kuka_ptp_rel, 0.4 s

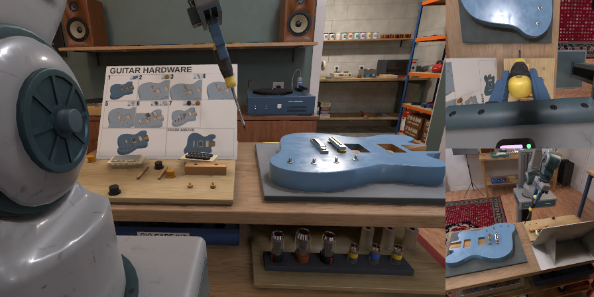R joints -3 20 -14 91 -13 71 79, 542 -111 1148, -7 -31 -95, -99 -7 10, 31. Torso joints 546. Camera -96 -152 1134, 95 7 -31, 7 -100 -2

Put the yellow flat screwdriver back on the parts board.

PTP_REL {A1 -5.54, A2 -2.41, A3 5.59, A4 3.89, A5 -6.62, A6 3.43, A7 -15.64}
GRIP(21.7)
